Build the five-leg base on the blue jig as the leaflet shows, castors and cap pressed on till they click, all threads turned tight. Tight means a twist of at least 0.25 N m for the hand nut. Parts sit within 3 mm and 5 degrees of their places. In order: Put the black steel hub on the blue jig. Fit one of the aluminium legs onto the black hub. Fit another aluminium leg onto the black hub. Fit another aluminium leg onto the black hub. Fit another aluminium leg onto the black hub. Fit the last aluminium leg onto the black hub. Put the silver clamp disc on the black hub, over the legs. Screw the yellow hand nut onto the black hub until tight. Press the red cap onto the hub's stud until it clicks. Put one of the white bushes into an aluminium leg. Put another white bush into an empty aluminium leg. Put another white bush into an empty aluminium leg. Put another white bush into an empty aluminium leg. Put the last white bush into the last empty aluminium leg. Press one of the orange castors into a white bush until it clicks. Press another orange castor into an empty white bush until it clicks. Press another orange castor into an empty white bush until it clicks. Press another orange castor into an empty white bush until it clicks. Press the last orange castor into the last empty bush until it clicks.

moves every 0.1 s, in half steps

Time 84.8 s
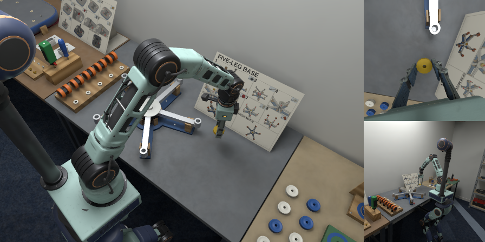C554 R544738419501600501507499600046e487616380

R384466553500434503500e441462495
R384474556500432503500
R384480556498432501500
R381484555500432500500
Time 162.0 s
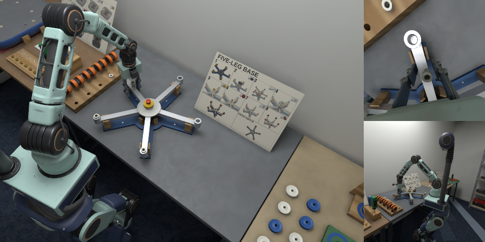C554 R448758487500600500582500557045e414626435

R508452507
R504450505496500498500
R501452504
R499458506498500497500
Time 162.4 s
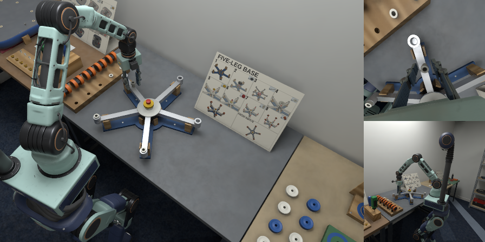C554 R448748489501600498582500557045e412622432

R501470502496500498500e482492496
R500484500e487498500
R500496500e496500501
hold
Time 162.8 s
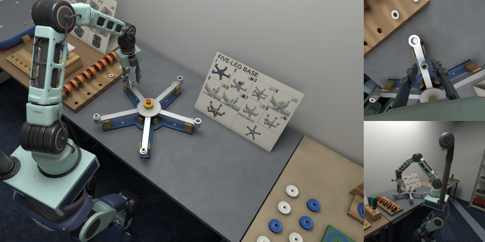C554 R449744489501600497582501557045e410621432

hold
R498500501500500500460
R498500501500500500460
R500500500500500500460
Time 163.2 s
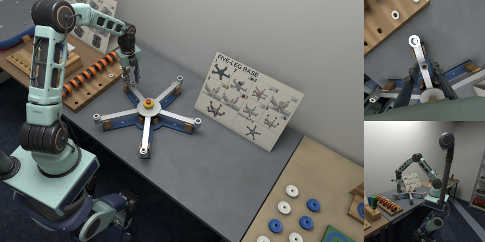C554 R449744489501600497582501557028e410621432

R500500500500500500466
hold
hold
hold
hold
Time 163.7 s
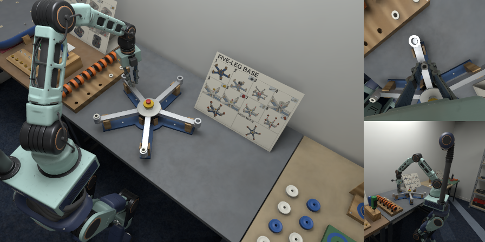C554 R449744489501600497582501557020e410621432

R496484505
R491468512
R478466524
R468474537503500500500
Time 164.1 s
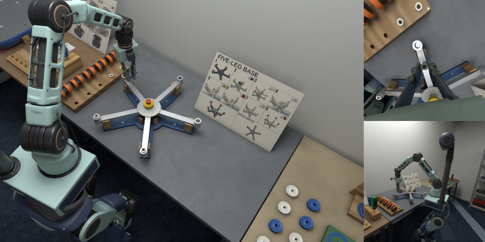C554 R445738493501600497582500557020e408620431

R461486547
R458496550504500502500
R466504541
R478502527
